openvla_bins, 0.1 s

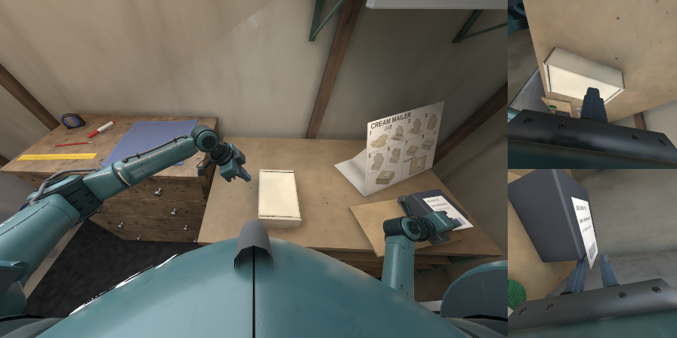R 604 176 524, 96 4 27, 23 -68 -70, 26. L -24 30 588, 51 53 67, -10 -74 66, 0. Base. Head 0 49. Camera 606, 0 -66 -75

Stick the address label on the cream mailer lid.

131 128 128 128 128 128 0 128 128 128 128 128 128 1 128 128 128 128 128
